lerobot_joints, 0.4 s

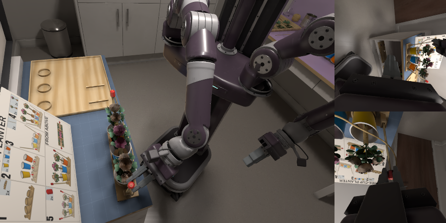R joints -44 54 29 51 113 -46 97, 577 103 209, 67 -27 -69, 16 96 -22, 18. L joints 78 33 35 127 91 44 49, 245 327 180, 64 -31 -70, 45 -59 67, 0. Torso joints 766. Base. Camera 729 242 762, -58 -34 -75, -64 76 15
{"right_j1.pos": -43.6, "right_j2.pos": 53.8, "right_j3.pos": 29.4, "right_j4.pos": 51.2, "right_j5.pos": 113.4, "right_j6.pos": -45.8, "right_j7.pos": 97.3, "right_grip.pos": 19, "left_j1.pos": 78.2, "left_j2.pos": 33.1, "left_j3.pos": 35.4, "left_j4.pos": 126.5, "left_j5.pos": 91.3, "left_j6.pos": 43.5, "left_j7.pos": 49.0, "left_grip.pos": 0, "t1.pos": 766.3, "forward.pos": 0.0, "left.pos": 0.0, "turn_left.pos": 0.0}

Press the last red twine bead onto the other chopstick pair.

{"right_j1.pos": -43.2, "right_j2.pos": 54.3, "right_j3.pos": 28.9, "right_j4.pos": 51.3, "right_j5.pos": 114.6, "right_j6.pos": -45.5, "right_j7.pos": 96.2, "right_grip.pos": 0, "left_j1.pos": 78.0, "left_j2.pos": 32.9, "left_j3.pos": 35.3, "left_j4.pos": 126.7, "left_j5.pos": 91.3, "left_j6.pos": 43.5, "left_j7.pos": 49.2, "left_grip.pos": 0, "t1.pos": 765.4, "forward.pos": 0.0, "left.pos": 0.0, "turn_left.pos": 0.0}
